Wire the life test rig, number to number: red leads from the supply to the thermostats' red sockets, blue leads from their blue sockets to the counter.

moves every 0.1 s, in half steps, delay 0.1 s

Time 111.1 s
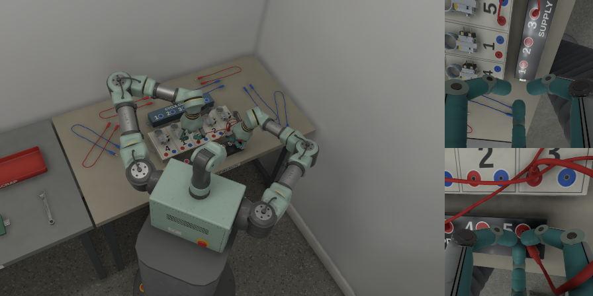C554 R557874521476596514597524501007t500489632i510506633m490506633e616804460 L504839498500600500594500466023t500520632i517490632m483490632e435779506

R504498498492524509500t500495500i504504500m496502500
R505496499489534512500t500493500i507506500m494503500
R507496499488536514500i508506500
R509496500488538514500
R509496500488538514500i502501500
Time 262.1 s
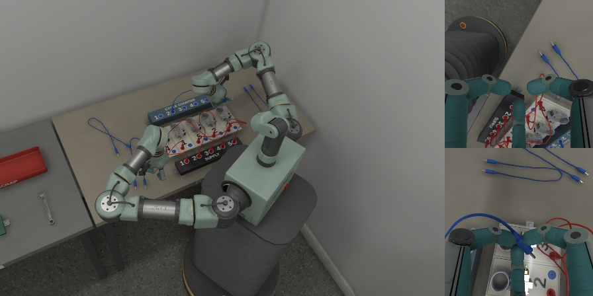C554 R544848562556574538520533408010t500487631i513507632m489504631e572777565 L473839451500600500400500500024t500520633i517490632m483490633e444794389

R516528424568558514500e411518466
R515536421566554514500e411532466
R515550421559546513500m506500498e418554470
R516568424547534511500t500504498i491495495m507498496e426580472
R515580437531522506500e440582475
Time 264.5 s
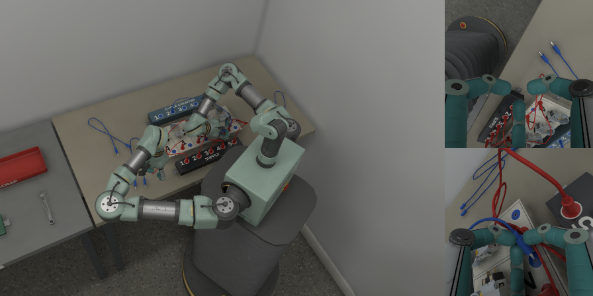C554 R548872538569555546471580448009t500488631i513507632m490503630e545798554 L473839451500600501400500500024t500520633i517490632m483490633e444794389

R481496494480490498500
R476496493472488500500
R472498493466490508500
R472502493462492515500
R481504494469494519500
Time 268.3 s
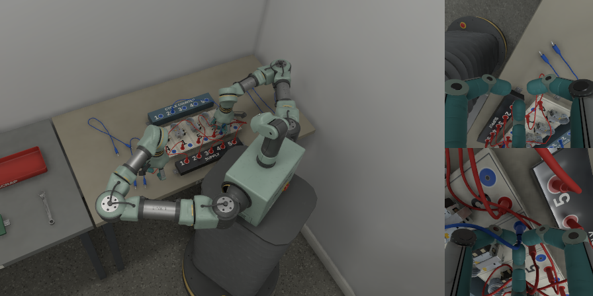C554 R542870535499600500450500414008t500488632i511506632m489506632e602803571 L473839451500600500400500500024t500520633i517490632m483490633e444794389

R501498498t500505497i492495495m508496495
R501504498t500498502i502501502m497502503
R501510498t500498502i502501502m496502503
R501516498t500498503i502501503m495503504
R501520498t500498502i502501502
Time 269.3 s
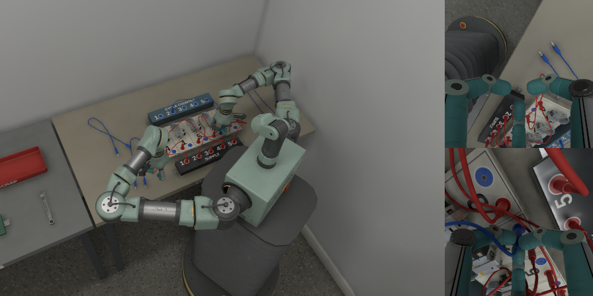C554 R541872535499600501450500414007t500487633i507505627m489506633e602805571 L473839451500600501400500500024t500520633i517490632m483490633e444794389

Rt500506496i499499501m507496495
Ri498498501m507496495
Rt500506496i497498501m508496494
R502506501t500504497i499499502m505497496
R502500501t500495500i507503504m497502498
R502494501t500485502i515508506m487507500
R502492501t500482501i518510506m484509501
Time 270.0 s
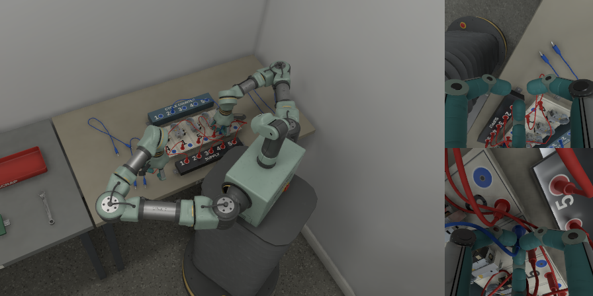C554 R541873535499600500450500414007t500488632i508505627m490506632e602805571 L473839451500600501400500500024t500520633i517490632m483490633e444794389

R504484498t500483501i519511506m485508502
R502472497t500488499i509505502m492505501
R504452500i503502500m497502500
R507432511t500496499
R517416539502502501500
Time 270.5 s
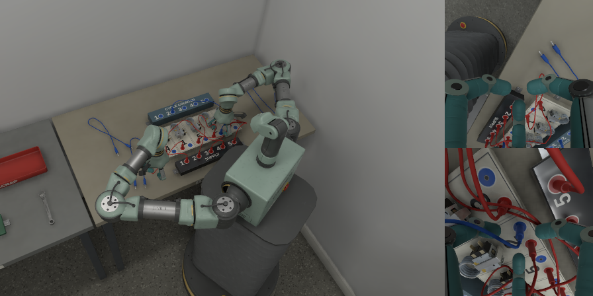C554 R542869535499600500450500414048t500466633i527516633m474515633e602803571 L473839451500600500400500500024t500520633i517490632m483490633e444794389

R529408574t500500499
R543414610500516500500t500510500i493496500m507496500
R554430636500536500500t500515501i491494500m509495500
R559450651500560500500i494496500m504497500
R561468656500582500500t500506500i496497500m504497500
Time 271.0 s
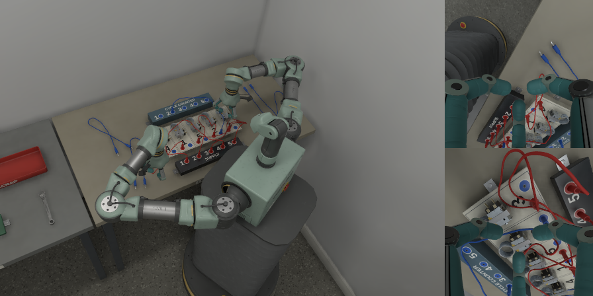C554 R547853552499600500443500418036t500472632i522513633m478513633e616795570 L473839451500600501400500500024t500520633i517490632m483490633e444794389

R561484656500596500500t500499500i499500500m501500500e553500484
R558496653500604500500t500503497i493496496m508496496e534500489
R557508650500606500500t500501500i499499500m502499500
R557516647501608498500t500505498i492496496m508495496
R556528645501608498500t500511494i486492490m514492490
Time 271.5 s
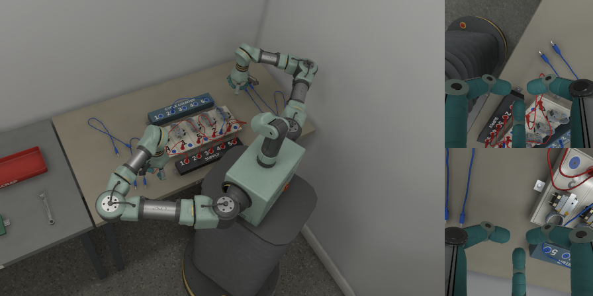C554 R559850585499600500404499471021t500479631i516509631m485509631e628795566 L473839451500600500400500500024t500520633i517490632m483490633e444794389

R556540645501606498500t500500501i502501502m498501502
R553556638503592499500m494504504
R548572626503572499500
R539578598503546499500
R523576564503524499500
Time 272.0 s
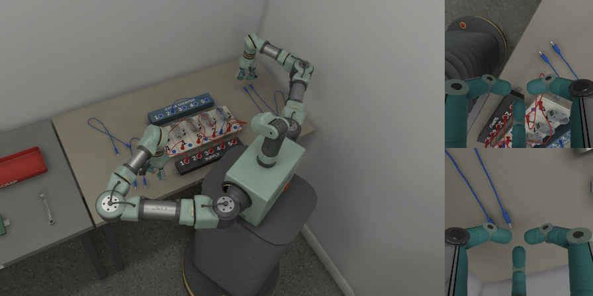C554 R571859615500600499408500540021t500481632i516509632m485509632e624798568 L473839451500600500400500500024t500520633i517490632m483490633e444794389

R512558532i501501500
hold
hold
R499500497
hold
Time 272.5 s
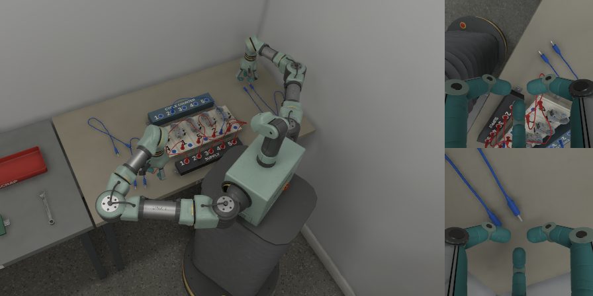C554 R574870624500600500413500550024t500480633i517510633m483510632e618803569 L473839451500600500400500500024t500520633i517490632m483490633e444794389

hold
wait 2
R500496496
R499494493
hold
hold
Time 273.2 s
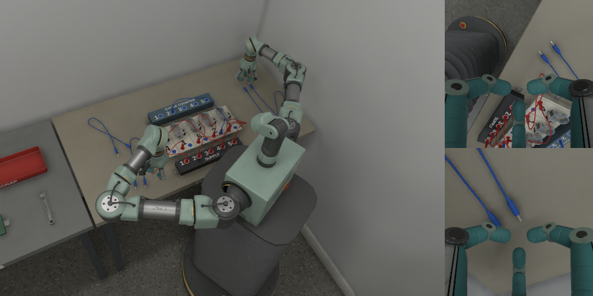C554 R574871624500600500413500549024t500480633i518510633m483510632e618803569 L473839451500600500400500500024t500520633i517490632m483490633e444794389

hold
R506512485
R515528474499502502500
R521550463
R523560460
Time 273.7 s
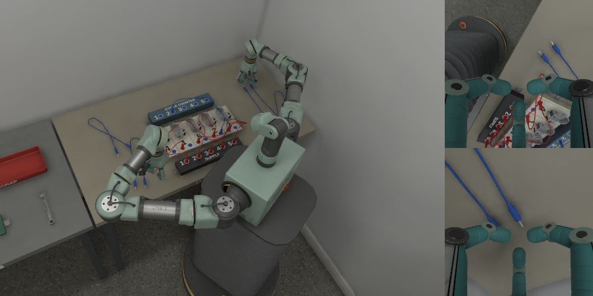C554 R575873621500600500413500550024t500480633i518510633m483510632e620803569 L473839451500600500400500500024t500520633i517490632m483490633e444794389

R517560466
R513550477
R504536489
R501522494t500505500i496498500m503498500
R500512496i495497500m504497500
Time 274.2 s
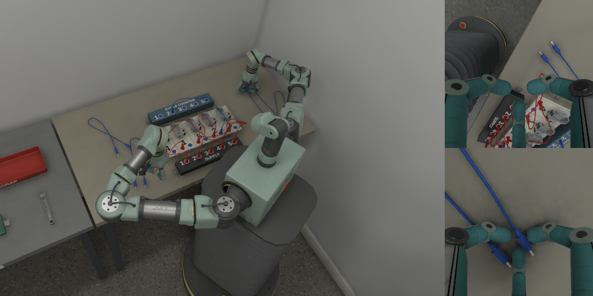C554 R578885617499600500414500550024t500480633i518510633m483510632e625807567 L473839451500600500400500500024t500520633i517490632m483490633e444794389

Rt500505500
Rt500504500i496497500m504497500
Rt500501500i501500500m500501500
Rt500500499i497498498m503499498
Rt500502498i494496496m506497496
Rt500504497i491495494m508496495
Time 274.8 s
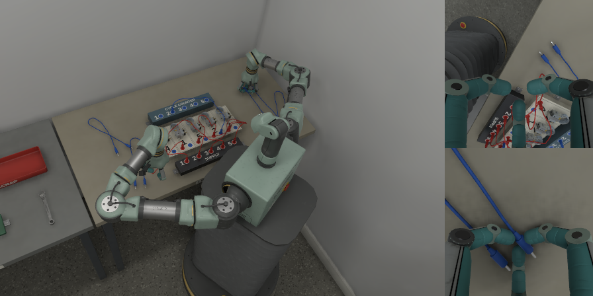C554 R577886616499600500414499550014t500486632i514508632m487507632e625807567 L473839451500600500400500500024t500520633i517490632m483490633e444794389

Ri492496495
Rt500504498i492496496m507497496
hold
hold
Rt500504498
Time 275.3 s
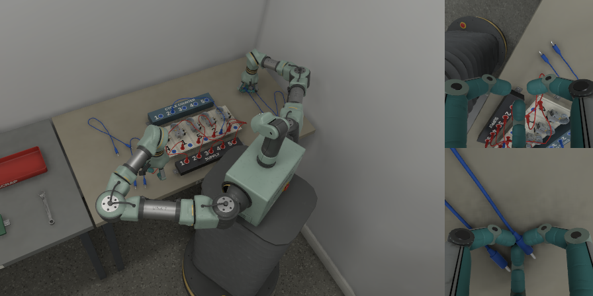C554 R577886616499600500414499550010t500487631i513507631m489505631e625807567 L473839451500600500400500500024t500520633i517490632m483490633e444794389

Ri492495496
R501498498
R501488498i491495496m507498497
R501476498
R501454498t500504498i491495495
R502438497
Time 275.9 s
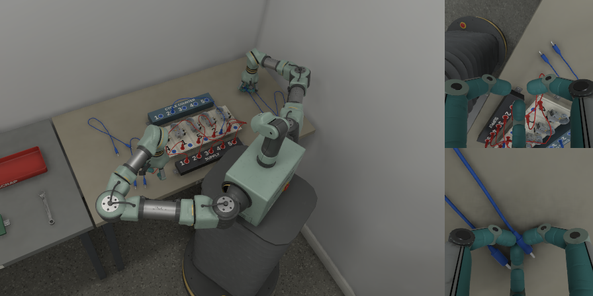C554 R578884617499600500414500550010t500487631i513507633m489503631e625807567 L473839452500600500400500500024t500520633i517490632m483490633e444794389

R502446497
hold
hold
hold
R499496497
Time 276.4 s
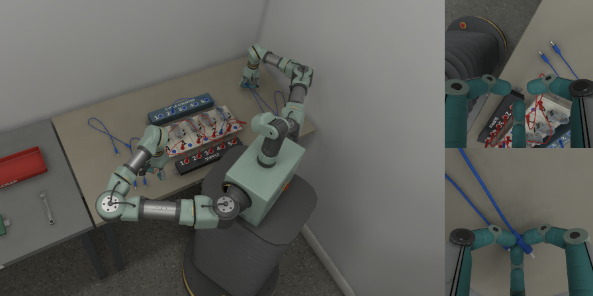C554 R578877616499600500414499550009t500488631i513507633m489503631e627804567 L473839451500600500400500500024t500520633i517490632m483490633e444794389

hold
R499476495
R497444494501498498500e499478502
R481406485502490492500
R460374473506474481500
